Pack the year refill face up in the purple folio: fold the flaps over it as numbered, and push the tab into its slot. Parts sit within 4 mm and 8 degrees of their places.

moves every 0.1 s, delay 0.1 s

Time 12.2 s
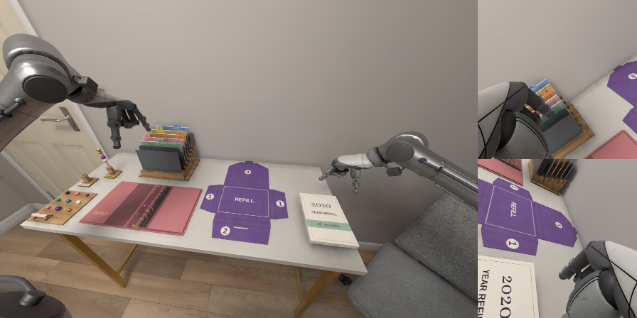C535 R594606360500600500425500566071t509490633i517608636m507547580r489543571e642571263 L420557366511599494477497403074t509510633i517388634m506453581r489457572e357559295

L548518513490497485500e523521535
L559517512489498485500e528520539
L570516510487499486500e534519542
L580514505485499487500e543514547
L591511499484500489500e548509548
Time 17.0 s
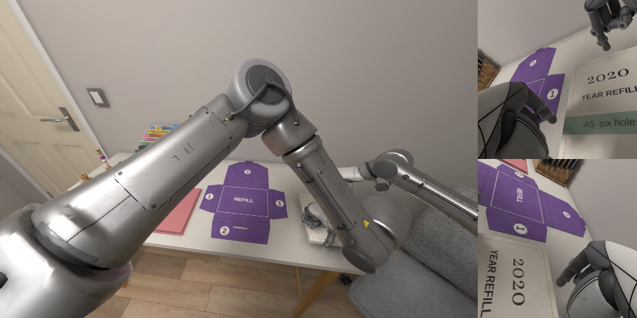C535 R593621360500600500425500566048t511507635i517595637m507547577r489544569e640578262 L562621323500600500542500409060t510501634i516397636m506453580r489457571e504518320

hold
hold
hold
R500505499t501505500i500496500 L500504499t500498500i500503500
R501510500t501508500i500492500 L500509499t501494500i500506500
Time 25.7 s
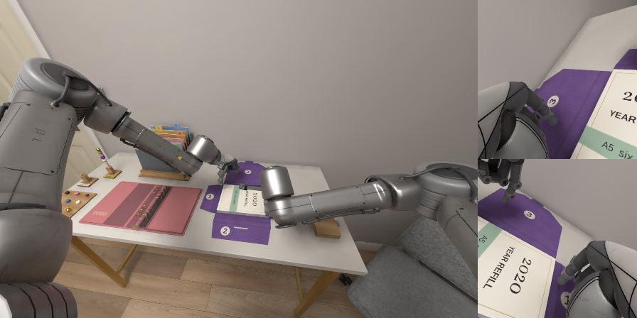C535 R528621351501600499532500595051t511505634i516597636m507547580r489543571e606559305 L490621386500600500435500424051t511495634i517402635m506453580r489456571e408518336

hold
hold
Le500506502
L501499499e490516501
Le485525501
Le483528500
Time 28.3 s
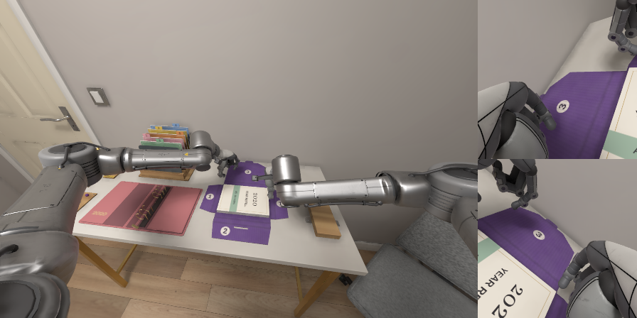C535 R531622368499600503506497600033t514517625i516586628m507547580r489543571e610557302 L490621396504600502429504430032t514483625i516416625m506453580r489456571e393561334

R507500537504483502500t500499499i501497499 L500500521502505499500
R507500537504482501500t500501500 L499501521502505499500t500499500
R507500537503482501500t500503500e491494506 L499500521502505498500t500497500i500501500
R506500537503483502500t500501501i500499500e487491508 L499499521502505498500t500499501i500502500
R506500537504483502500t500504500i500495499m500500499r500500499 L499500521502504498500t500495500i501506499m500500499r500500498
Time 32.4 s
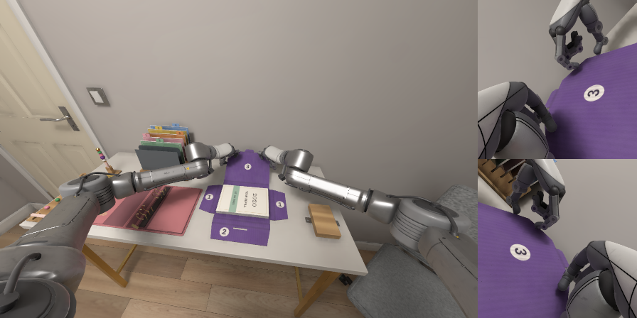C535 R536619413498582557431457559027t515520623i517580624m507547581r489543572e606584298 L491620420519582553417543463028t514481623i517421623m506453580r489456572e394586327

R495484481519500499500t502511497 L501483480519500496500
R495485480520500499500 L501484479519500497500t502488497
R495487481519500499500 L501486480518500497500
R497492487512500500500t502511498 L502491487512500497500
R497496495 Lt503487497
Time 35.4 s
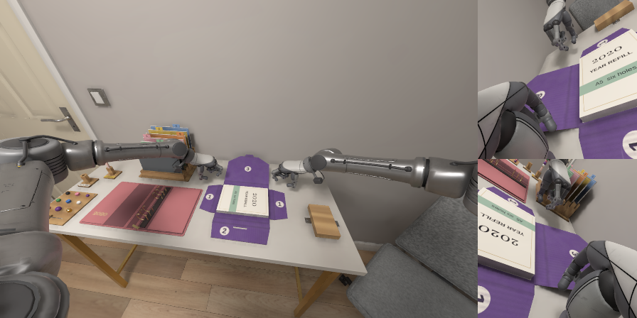C535 R551628382487598512415483550025t515522622i517580624m507547581r489543572e621551295 L468628394516598507404517477024t515477622i517421623m506453580r489456572e381553326

hold
hold
hold
L501499499
hold
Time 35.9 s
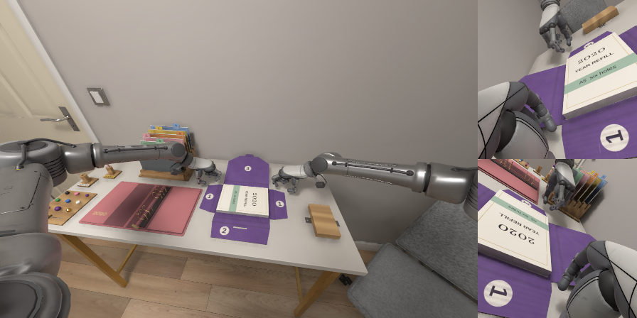C535 R550631378487599508413485547025t515522622i517580624m507547581r489543572e621553294 L467631390515599503403515480024t515477622i517421623m506453580r489456572e380554325

R500504499 L501504500
R498511498499500501500 L501511500500501500500
R497514498 L501514501
R498512499 L501512501
R498507499 L503507499
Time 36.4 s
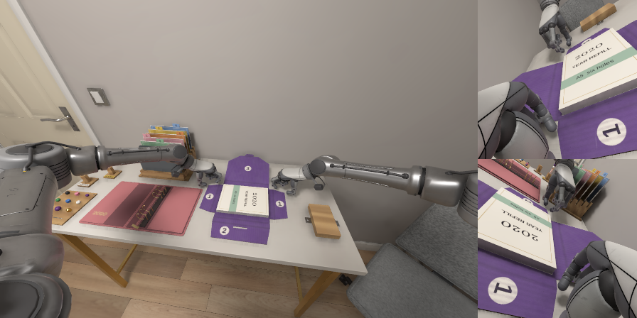C535 R549635378486599507413484548025t515522622i517580624m507547581r489543572e620556294 L467635391515599503403515481024t515477622i517421623m506453580r489456572e381557326

R497502499 L504502498
R495502499 L506502498
R494502500 L507502498
R495502499 L506502498t500500501
Lt500499502
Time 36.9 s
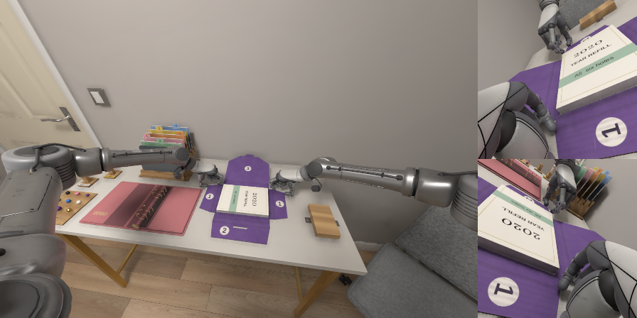C535 R548637379486599507413485548026t515521621i517580624m507547581r489543572e619557296 L469637391515599503403515481026t515479621i517421623m506453580r489456572e383558327

R498499498t500503501 L503499498
R498494498 L502494498
R498489499t501504501 L502490498t501496501
R498485499t501505500 L502486498
R497484498 L503485498t501495499e503492503
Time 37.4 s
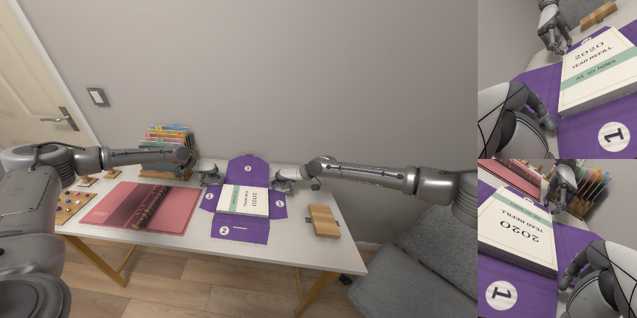C536 R547635378486599507413485548028t514519623i517580624m507547581r489543572e619556295 L470635391515599503403515481028t514481624i517421623m506453580r489456572e382557326

R496485499t501506499e497491503 L505485498t501494499
R495486499t501507499 L506486498
R493486500 L507486497t501493498
R492487499 L509486497
R491487499t501507498 L510487497
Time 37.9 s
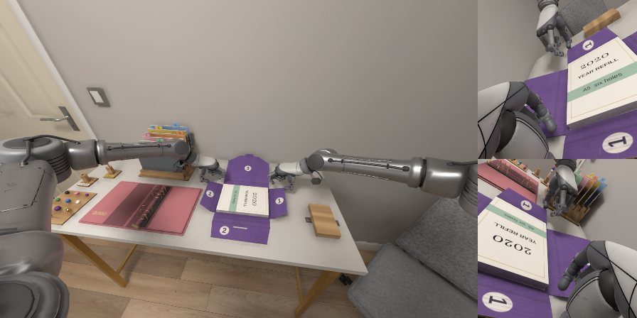C535 R545627379486599507413485547027t515520623i517580624m507547581r489543572e619550296 L471627390515599503403515481027t515480623i517421623m506453580r489456572e382552326

R492491499 L509490498t501493498
R495496499t501507498 L506495498t501493499
hold
Rt500501500
Rt499496501 Lt500499500
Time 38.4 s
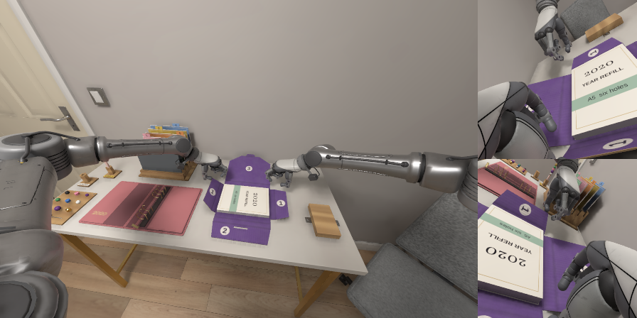C535 R542624379486599507413485547021t516526621i517580624m507547581r489543572e618548297 L474624390515599503403515481022t516475622i517421623m506453580r489456572e383551327

R502498498t499495501
R512501491501501500500 Lt500501500
R524505483 Lt500501500
R524511482501501500500e516503486 Lt500502500
R516518485500501500500 Lt500502500
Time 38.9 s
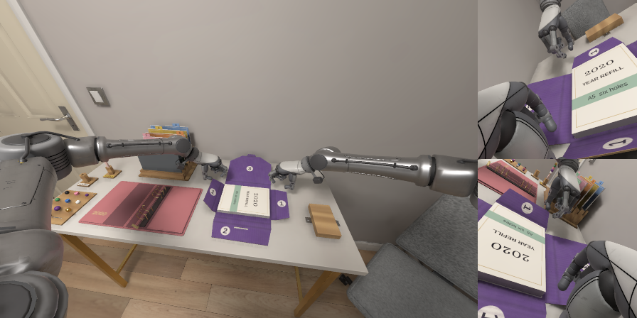C536 R547625376486599508414484548024t515523622i517580624m507547581r489543572e622548293 L475624390515599503403516481022t516475622i517421623m506453580r489456572e383551327

R506521490 Lt500503500
R500521494
R496514497
R493505498
R493499499 L503499498500501500500
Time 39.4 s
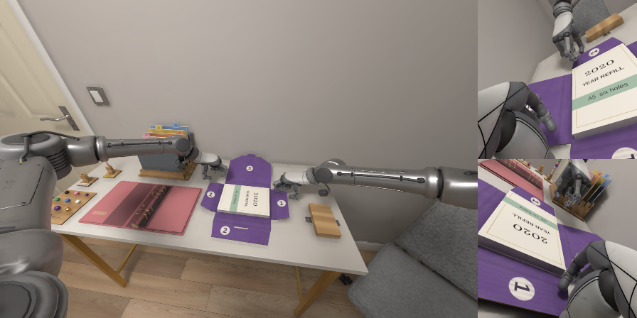C535 R550634371486599508414484549025t515522622i517580624m507547581r489543572e624551291 L474623390515599503403515481024t515478622i517421623m506453580r489456572e383551327

R494498499 L506499498500502500500
R496494500 L506499499
R496488500
R496485499
R495484498e498490501
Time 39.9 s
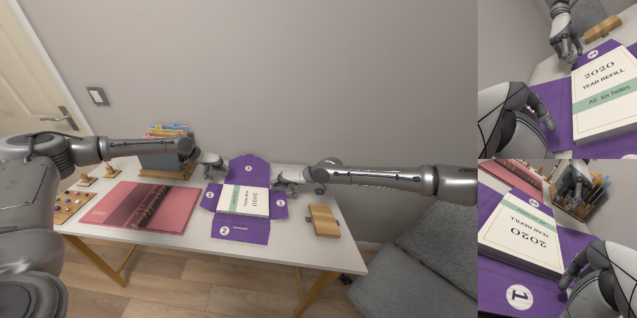C535 R547632372486599508414484549025t515522622i517580624m507547581r489543572e623549292 L476623390515599502403515482025t515478622i517421623m506453580r489456572e384551328

R495485499e496489503
R494487500e495492504
R493489500e496497503
R492488500
R494491499
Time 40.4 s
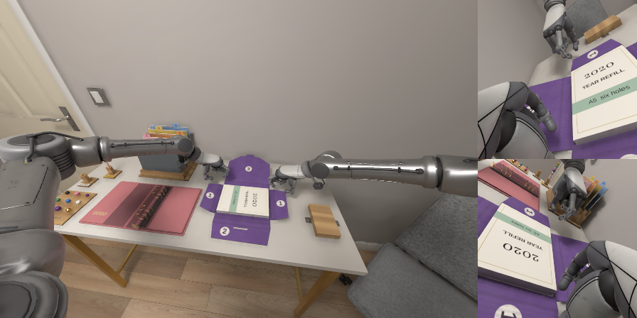C535 R544626372486599508414484549025t515522622i517580624m507547581r489543572e621544293 L476624390515599502403515482025t515478622i517421623m506453580r489456572e384552328

hold
hold
hold
R508502491500497500500 L489501496500503500500
R516505483500494500500 L479503494501505500500
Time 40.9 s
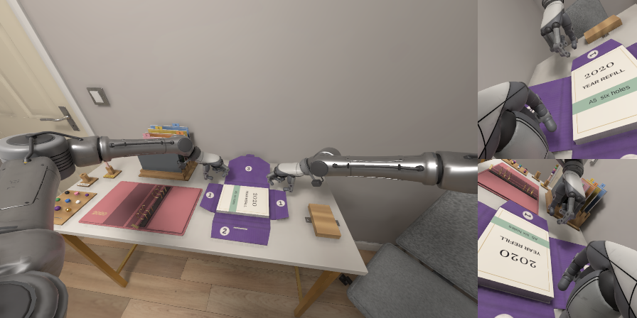C535 R543624372486599508414484548025t515522622i517580624m507547581r489543572e621543293 L476624390515599502403515483025t515478622i517421623m506453580r489456572e384551328

R517509481500494500500 L477508494501505500500
R513513484500495500500 L482512495500505500500
R506517491 L491515497e501508501
R500519497500499501500e498514503 L499517499
R498519499 L503518499
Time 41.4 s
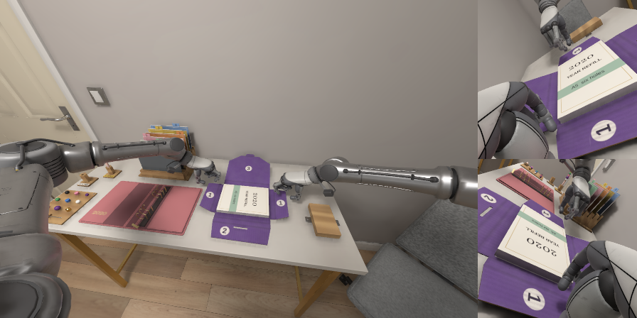C535 R549630366486599507410484541025t515522622i517580624m507547581r489543572e627549288 L467630388516599502402516491025t515478622i517421623m506453580r489456572e380554325

R497516499 L504516498
R496510499 L505510497
R495503500 L507502498
R495501499 L508499498
R495501499t500500501 L508499498
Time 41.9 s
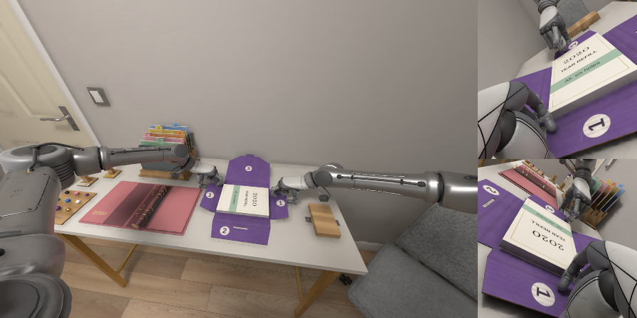C535 R547636366485599507410484541025t515522621i517580624m507547581r489543572e625553290 L469636388516599502402516491025t515478622i517421623m506453580r489456572e382558326

R495500499 L506499498
R496498499 L504498499
R497495499t500501501 L502496499t500500501
R498492499t500501501 L502493499
R496488499 L504490498
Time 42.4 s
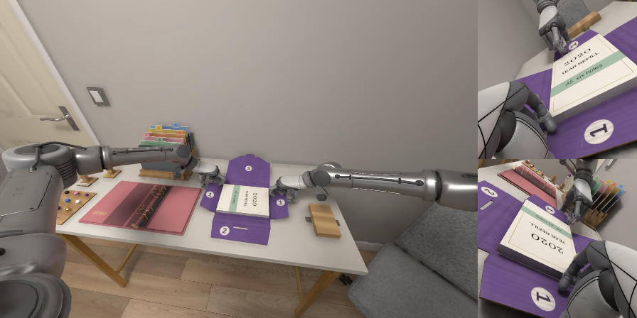C535 R545635366485599507410484541025t515522622i517580624m507547581r489543572e624552291 L471635387516599502402516490025t515478622i517421623m506453580r489456572e383558327

R494486499t500501500 L506487498
R491486500 L507485498
R489487500 L508485497t500499499
R487487500t500502500e491490508 L510486497
R488488501e491492508 L511487498
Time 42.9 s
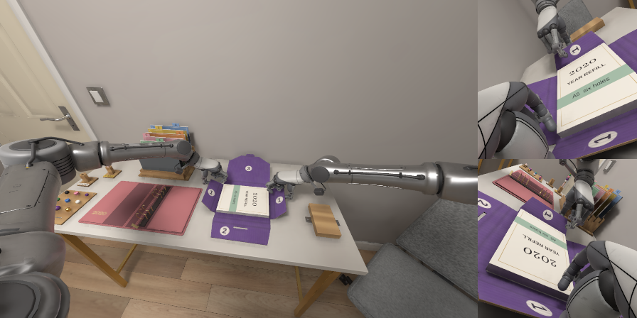C535 R542629367485599507410484541026t515521623i517580624m507547581r489543572e623548292 L474629387516599502402516490025t515478623i517421623m506453580r489456572e383555327

R493493500 L507491498
R498497499t501502499
hold
hold
Lt500498500
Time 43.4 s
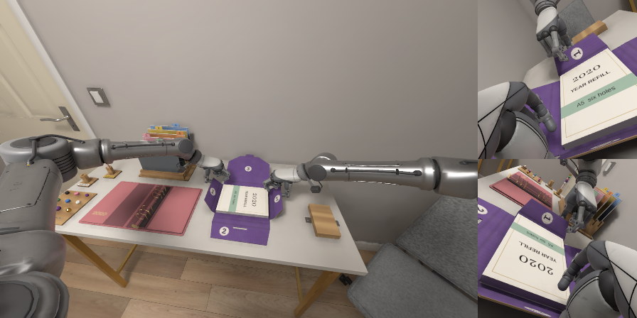C535 R539627367485599507410484541025t515523622i517580624m507547581r489543572e621546293 L477627386516599502402516490025t515478622i517421623m506453580r489456572e384553328

R497497497500499500500 L503497498500501500500
R490494493500497500500 L507493496500503500500
R484492489500495499500 L511491494500504500500
R482492485500494499500 L514492493501505500500
R482494483500494500500 L516494492500507500500
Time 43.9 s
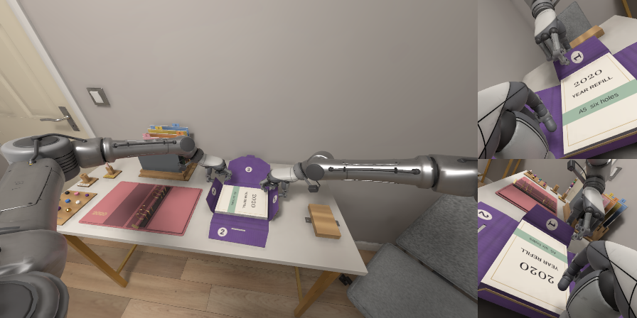C535 R535625365485599506409484537025t515522622i517580624m507547581r489543572e620545294 L479625385516599501401516494025t515478622i517421623m506453580r489456572e385553328

R483497483500494501500 L515496492500507501500
R485500483500493500500e495502504 L513499493500506501500
R487502483500493500500 L511501493500507500500
R489503482500493500500 L508503493500507500500e509506506
R492504483500494500500 L505504494500506500500e509504506
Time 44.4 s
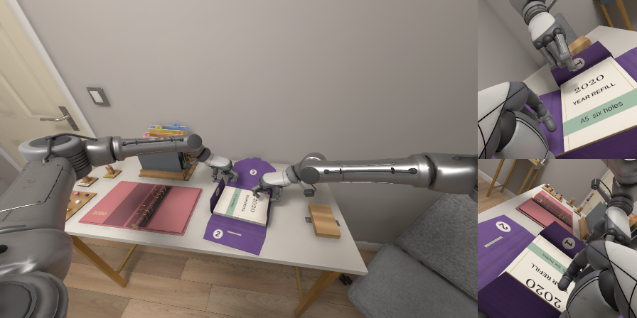C535 R525624356485599504404484525025t515523622i517580624m507547581r489543572e618544296 L487624381515599499402515508025t515478622i517421623m506453580r489456572e389555332

R495504486500495500500t500500499 L504504495500504500500
L502502497500502500500
hold
Rt500501500
hold
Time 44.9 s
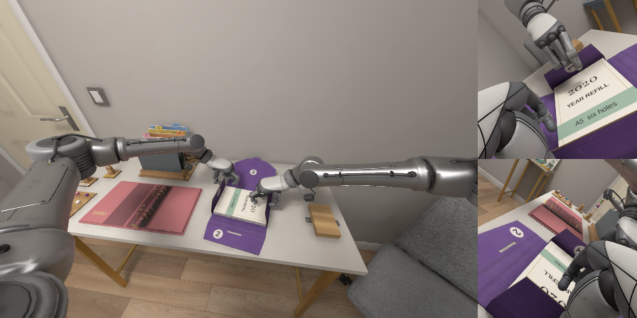C535 R524625352485599503403484519026t515521621i517580624m507547581r489543572e618545296 L488625380515599498402515513025t515478622i517421623m506453580r489456572e391556333

Rt500502501 Lt500501500i500498500
Lt498509506i500485502m500497509r500500503
Lt495527510i502470501m498479530r499495522
Lt493544504i504452494m498439540r497461547
Lt493550486i507455488m500418522r497416538
Lt496535483m502432503r497413515
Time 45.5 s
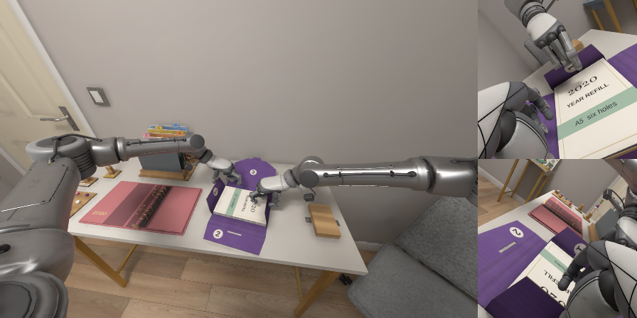C535 R524625352485599503403484519025t515522622i517580624m507547581r489543572e618545296 L488625380515599498402515513059t511496631i518398625m505442602r489455586e391556333

Li504486492m502465492r503445493
Lt498518488m501484493
Lr503490493
hold
Lr500494496
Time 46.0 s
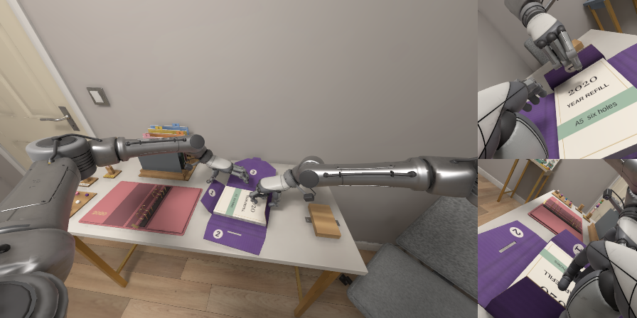C535 R524625352485599503403484519025t515522622i517580624m507547581r489543572e618545296 L488625380515599498402515513104t506538617i525358612m506360614r489364613e391556333

hold
R500500499 L501499500
R501500502 L501499502 B497500500
R502499506 L502499505 B493500500
R502499507 L503498508 B490500500
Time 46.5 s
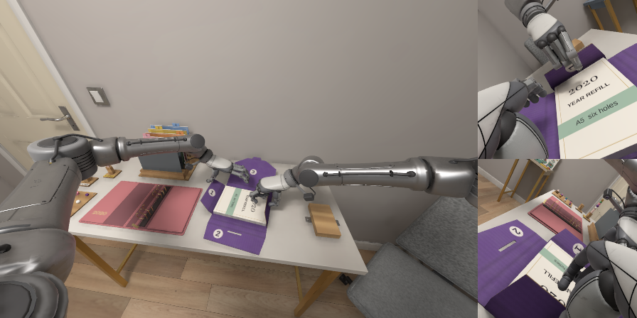C536 R524626353485599503403485519025t515522622i517580624m507547581r489543572e618546296 L488625381515599498402515513104t506539614i525358612m506358612r489357608e392556333

R502498508 L503498509 B488500500
R503499511 L503499511 B487500500
R503499512t500501499 L503499511 B486500500
R503500511 L504499511 B487500500
R503499509 L503499510 B489500500
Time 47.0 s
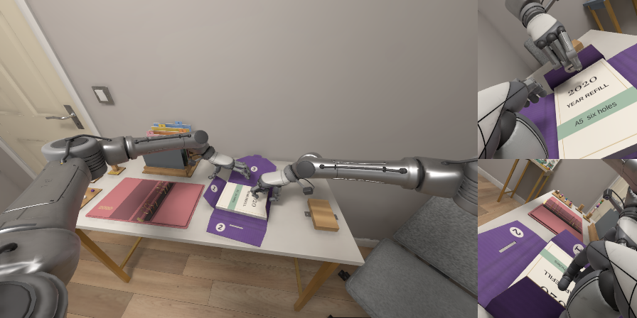C535 R525625359485599503403484519025t515522622i517580624m507547581r489543572e617549298 L489625387515599498402515513104t506539614i525358612m506358612r489357608e396558336

R502499507 L503499507 B492500500
R501499504 L502500504 B494500500
hold
Rt500501500
hold
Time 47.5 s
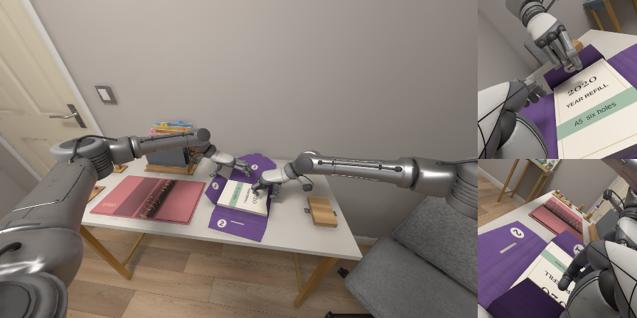C535 R526625362485599503403484519025t515522622i517580624m507547581r489543572e616551298 L490625390515599498402515513104t506539614i525358612m506358612r489357608e399559337

hold
hold
R508499498500506500500t500500501i500497499 L499499496500502499500
R515500497500513501500i500494499 L498500494500505499500
R519500497501515501500i500495500 L498500493500506499500
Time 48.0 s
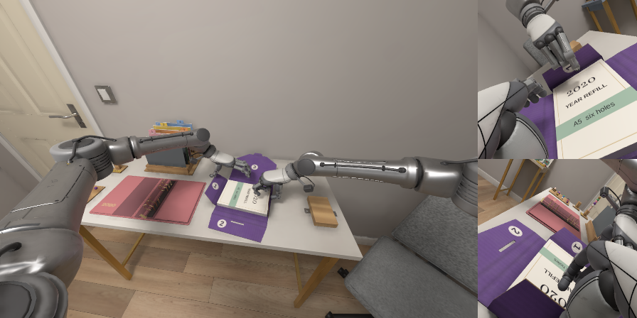C535 R528625362485599504404484525024t515522622i517578623m507547581r489543572e617550297 L490626389516599498402516515104t506539614i525358612m506358612r489357608e398559337

R520501496501514501500i501495501 L498500493500506499500
R523503490501506502500i500495500e516495485 L498501493500506498500
R524506482501498503500t500503499i500498499r500500499e521511481 L499501492499507498500
R517505475501494503500t501512497i501491496m500500497r500500497 L501500492499506498500
R506502473500495502500t500502499i500499500m500500499r500500499 L505499492499505498500
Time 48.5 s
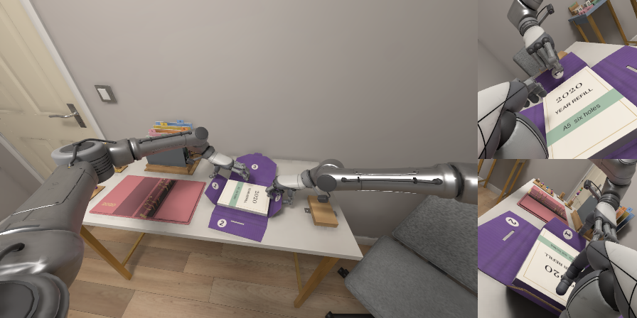C535 R540627357482598507409480536020t515523622i518571623m507547580r489543571e626545289 L489626386519598495405519526104t506539614i525358612m507358612r489357608e398562336

R492500480500497501500t500502500i500500501r500500501 L513498491
R482497491t500502501m500500502 L521495491
R476496500 L526493491500500499500e513497507
R476495504500500501500t500505499i501494498m500500499r500500499 L526493492
R475494506t500511497i502487495m500500497r500500497e482497517 L526493491
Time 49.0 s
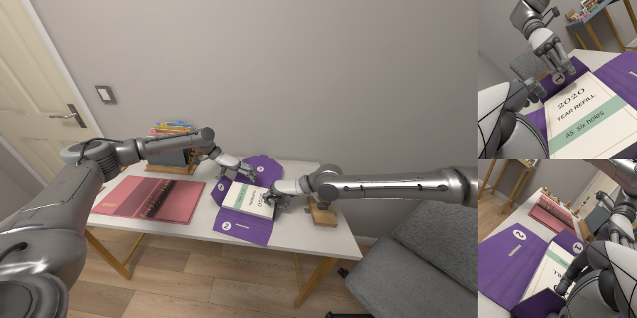C535 R534627351480598507408479532013t516529622i518570623m507547580r489543572e626544288 L497624383520598494407521529104t506540614i525358612m507358612r489357608e402562338

R476495506t502518495i503484493e481497517 L526495490499500498500
R480498505501500501500t500509497i501493497m500500496r500500497e484500514 L521499492
R485502503t499495503i498511505m500500502r500500502e490503509 L516505494
R489505502500500500500t498490504e488503510 L513510495499500499500
R491507502499500498500t498490504m500500502e489503509 L512514496500500500500
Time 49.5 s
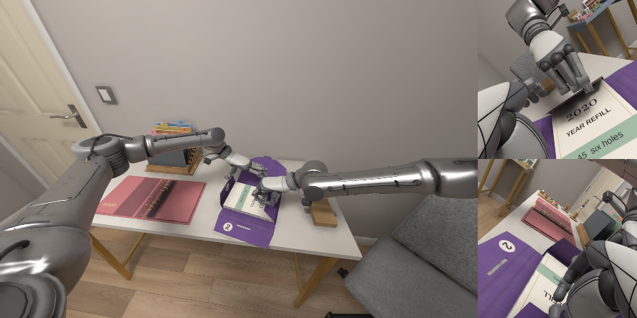C535 R523626355479597508408478532000t518538619i520559620m507547576r489543568e619543296 L508621380520598494407520529104t506540614i525358612m507358612r489357608e407560341

R492508502498500495500t498493503m500500502e485498511 L510517496501500502500
R493509501498500492500t499495502e483496512 L508516497501500505500
R493510500498500491500e482496512 L504518498501500506500
R495509500498500491500e481495512 L502518499502500506500
R496508500496500488500 L501515499502500505500
